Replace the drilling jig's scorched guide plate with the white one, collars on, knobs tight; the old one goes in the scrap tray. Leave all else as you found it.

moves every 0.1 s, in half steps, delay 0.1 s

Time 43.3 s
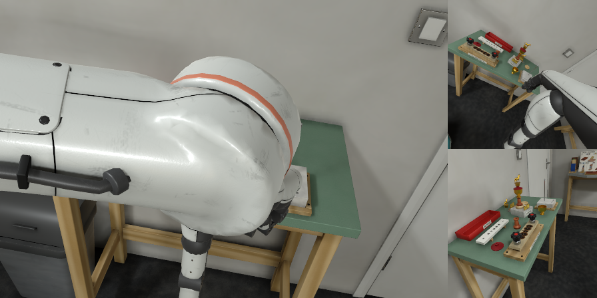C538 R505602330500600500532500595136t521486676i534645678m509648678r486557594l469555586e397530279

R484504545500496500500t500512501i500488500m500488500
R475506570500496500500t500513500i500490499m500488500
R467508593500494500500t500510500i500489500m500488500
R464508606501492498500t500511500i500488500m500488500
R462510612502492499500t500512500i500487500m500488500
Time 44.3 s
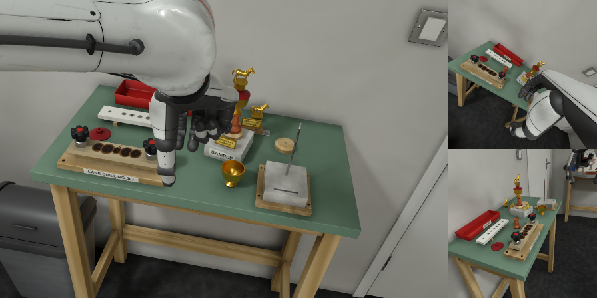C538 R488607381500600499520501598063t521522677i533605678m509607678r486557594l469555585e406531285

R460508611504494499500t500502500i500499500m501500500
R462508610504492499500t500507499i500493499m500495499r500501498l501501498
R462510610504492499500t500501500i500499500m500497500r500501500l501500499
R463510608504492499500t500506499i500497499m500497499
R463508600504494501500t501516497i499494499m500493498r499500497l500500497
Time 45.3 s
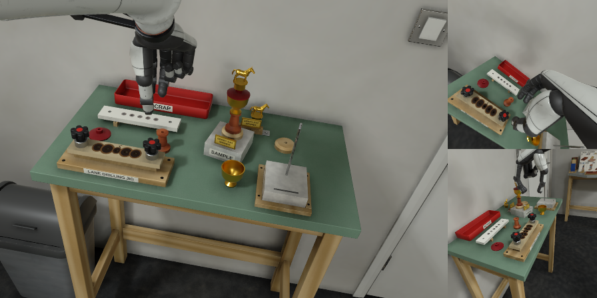C538 R472611428500600500509500600051t521531676i534603678m509603678r486557594l470555585e418537308

R500498500
hold
R501498498500500500500
hold
hold
hold
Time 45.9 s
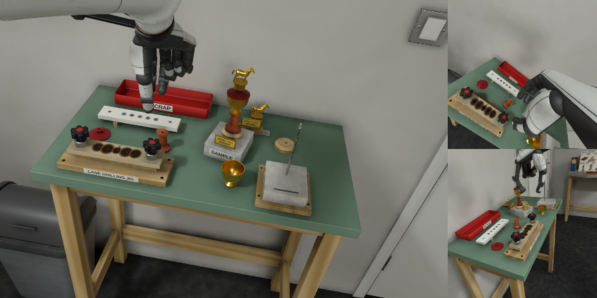C538 R473611429500600500509500600051t521530676i534603678m509603678r486557594l470555585e418537309

hold
hold
R499498498
R499496496
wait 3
R499500498
R499508498e500510500
R499522498e500526500
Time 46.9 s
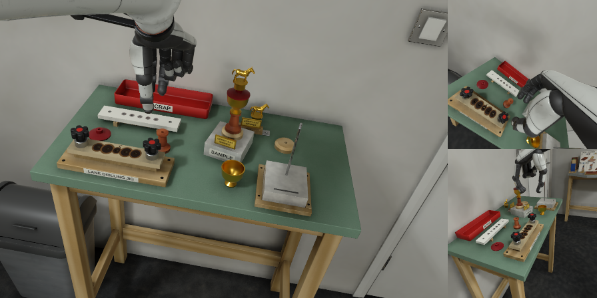C538 R472611429500600500509500600051t521530676i534603678m509603678r486557594l470555585e418538309

R501540498e500540500
R501548498e500542500
R499550498e500542500
R499544498e500540500
R499538498e500540500
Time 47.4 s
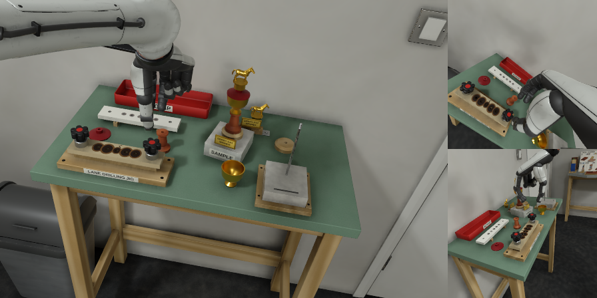C538 R472624429500600500509500600051t521530676i534603678m509603678r486557594l470555585e418549309

R501534498e500540500
R501536498e500542500
R501534498e500542500
R499524498e499538498
hold
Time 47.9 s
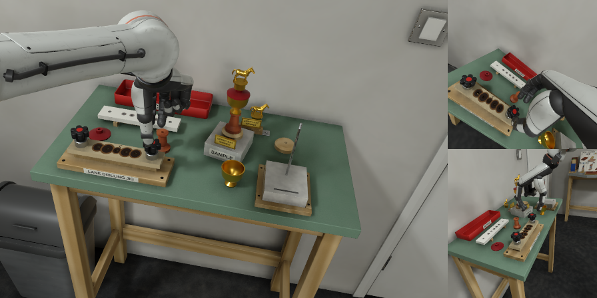C538 R472634429500600500509500600051t521530676i534603678m509603678r486557594l470555585e418560309

hold
hold
hold
R501500498
R501502498t500504500i500498500m500497500
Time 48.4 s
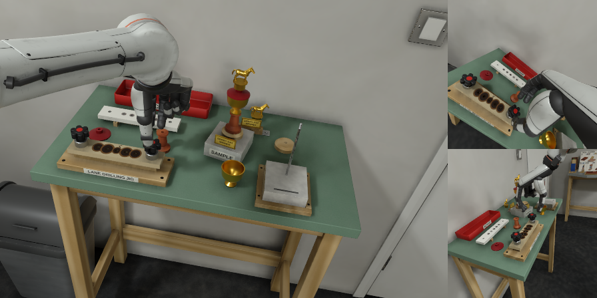C538 R472634429500600500509500600051t521530676i534603678m509603678r486557594l470555585e418560309

R499514496500504500500t500505500i500496500m500496500
R497526495500506500500t500505500m500496500
R497532497t500504500i500496500m500496500
R499528498502504501500t500503500i500496500m500496500
R501520496t500503500m500496500
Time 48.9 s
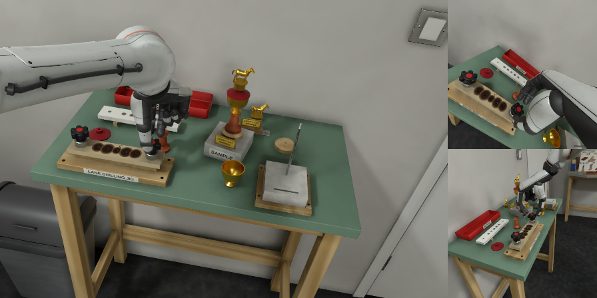C538 R472639428500600500512500599040t522536676i534598678m509598678r486557594l470555585e418560309

R501506496t500503500i500496500m500496500
Rt500504500i500496500m500496500
Rm500501500
Rt499500500i500501500m500499500
Rt501513497i499494499m500493498r499500498l500500498
Rt502526492i498488496m499486495r499500496l501500496
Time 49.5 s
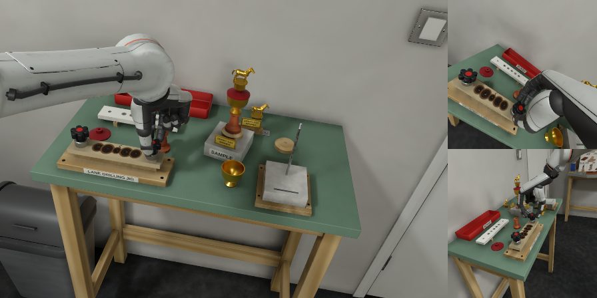C538 R472641428500600501514499599033t522540676i534594678m509594678r486557594l470555584e418560309

R500500500501496498500r500500496l501501496
R498498499501486498500t502526492i498487496m500487495r500500496l501501496
R501498498500474500500t502528491i499486496m500486495r500500496l501501496
R501498498499458502500t503531489i498485496m500485494r500500496
R499498498500444500500t503534487i498483495m499483493r500501496l500501497
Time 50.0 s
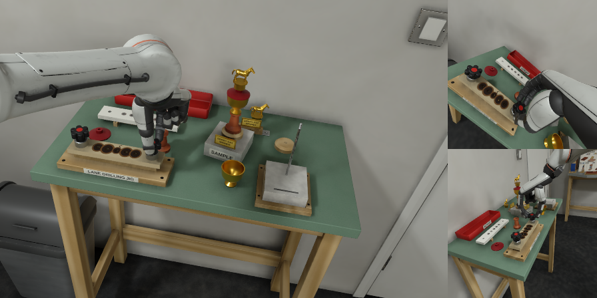C538 R472642428501600500494500600029t522542676i534593677m509593677r486557587l470557578e421562311

R499498498500436500500r500501496l500501497
R498498499499438502500r500501496l500501497
R498498499499450504500r500501496l500501497
R498498499499466502500
R498498499499482502500r499502498l500501498
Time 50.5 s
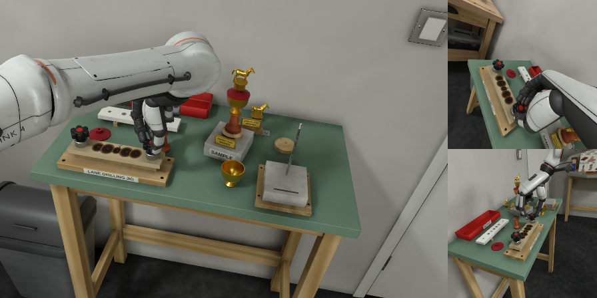C538 R472642428501600501450500587029t522542676i534593677m508592677r486558581l469558573e429568319

hold
hold
Rt501524493i498488497m500488496r500501499
R496498501t500507498i499496499m500496499r501500500
R493498504t500499500i500501500m500501500r500499500
R492498508t500499500i500502500
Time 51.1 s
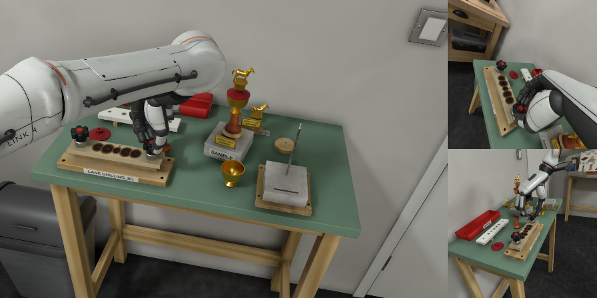C538 R472642429500600500446500584032t522539676i534592677m508592677r486560580l469559572e431571321

R491498510t500500499i500503500m500503500
R493498513t500501499i500503500m500503500
R502498523500504500500t500498499i500506500m500507500r500499503l500499502
R511498536500506500500t499499499r500497504l501496504
R505498543502506501500t498503499r500499508l500499506
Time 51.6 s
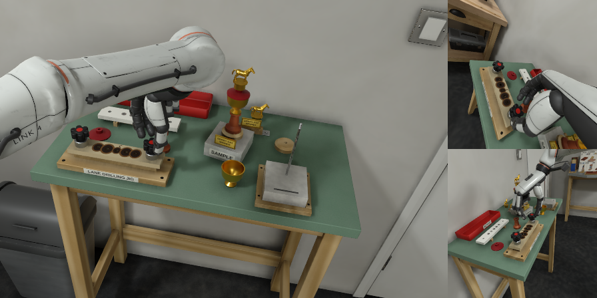C538 R472641432500600500448500585049t523527677i534598677m508598677r486558581l469558573e432572323

R489498541502506501500t498507500i500501501r500499506l501499504
R471498532502508501500t500509500i500501501m501501501l500501505
R458498520502508501500t503511499r500500503l500501504
R453498498502508501500t507511499r500500503l500500504
R456498478500510500500t512507500r500500503
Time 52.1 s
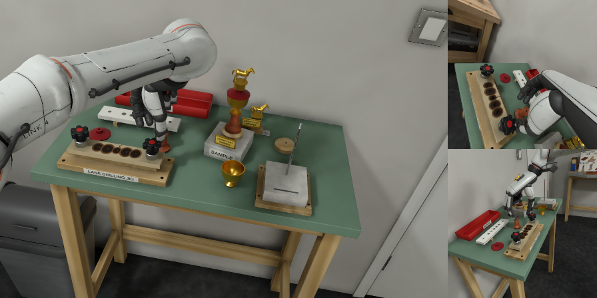C538 R467641441500600501453500588042t513538675i534601678m509601678r486557590l469557582e430574327

R472498464500510500500t512499502r500500503
R491500454500510500500t510493502r500500503l501499501
R516500457500508500500t505492502
R532500467500508500500t501490502l501499501
R541500484500508500500t498490501
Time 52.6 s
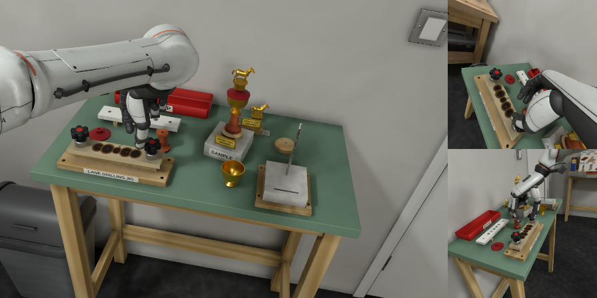C538 R465641432501600501459500591041t529538676i534601678m509601678r486557594l470556584e426567319

R546500500500508500500t494491501l500500501
R540500519500506500500t491494500
R529500532500506500500t490500500
R508498539500506500500t492505499
R489498541501508498500t495508499
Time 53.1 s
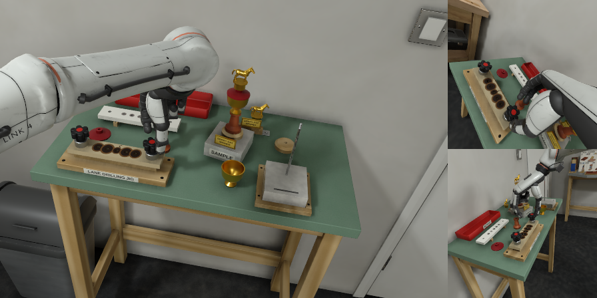C538 R474641437500600500465500594057t520523678i534601678m509601678r486557594l469556585e431572324

R471496530501508498500t499510499
R459496516502508501500t503511499
R453498496502508501500t509511499
R454498478500508500500t513508500
R471498461500510500500t515499501
